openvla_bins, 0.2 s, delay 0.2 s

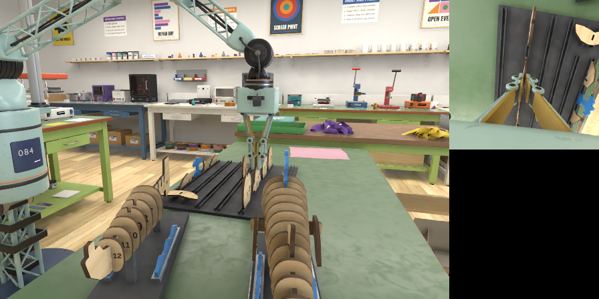R 106 41 988, 0 98 22, -95 -7 29, 4. Camera 363, 0 -98 -22

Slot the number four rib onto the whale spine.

128 106 123 128 128 128 0
